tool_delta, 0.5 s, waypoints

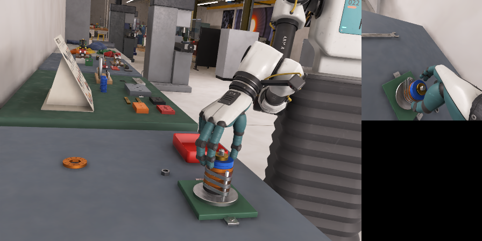R 110 235 655, -1 100 1, -73 0 -69, 67, tips 15 6 124, 24 88 125, 6 88 125, -10 40 66, -21 39 60. Base. Camera 333, 3 25 97, 99 -11 0

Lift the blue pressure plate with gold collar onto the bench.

R500500500500500500489t500506500i500493500m500493500r500500500l500500500 B500500500
